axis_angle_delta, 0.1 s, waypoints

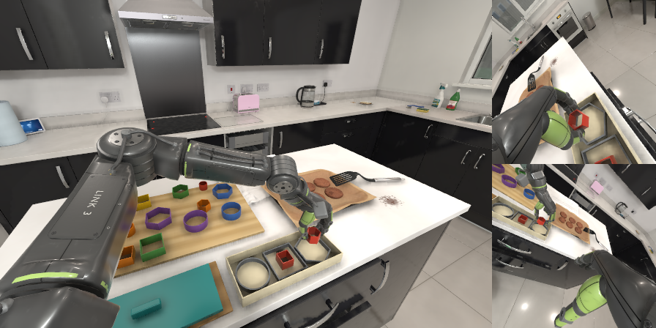R 449 -232 1197, 0 0 -100, 76 65 0, 96, tips 15 -12 123, 21 106 124, 4 106 125, -13 107 122, -28 104 102. L 539 105 1029, 0 0 -100, -83 56 0, 30, tips 15 -24 124, 24 -69 125, 7 -69 125, -10 -43 56, -22 -41 51. Base. Camera 102 46 1441, 76 46 -46, 52 -86 0

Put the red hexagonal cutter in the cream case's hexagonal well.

right position: 0.0 0.0 0.0; rotation: -0.10 0.05 -0.99 0.9; thumb: 0.0 0.0 0.0
left position: 0.4 -0.7 -0.9; rotation: -0.52 -0.79 -0.32 0.4; gripper: 1.5; thumb: 0.1 -0.8 -0.1; index: 0.0 0.2 0.0; middle: 0.0 0.3 -0.1; ring: 0.0 0.0 0.0; little: 0.1 0.1 0.1
base: -0.1 0.0 0.0
